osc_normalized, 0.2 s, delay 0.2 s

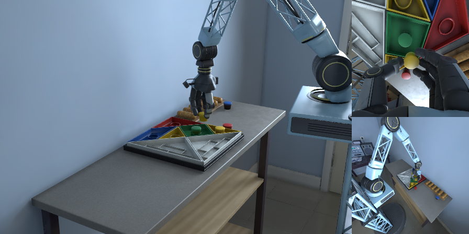R 580 -96 110, -1 0 -100, 71 -70 0, 36, tips 0 -28 176, 30 19 176, 0 32 179, -30 18 176. Camera -6 1749 805, 34 -87 -35, -93 -36 0

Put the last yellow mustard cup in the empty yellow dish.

[0.172, 0.253, -0.018, -0.006, 0.010, 0.051, 0.71, 0.000, -0.008, -0.001, 0.000, 0.006, 0.001, 0.000, 0.013, 0.004, 0.000, 0.000, 0.000]
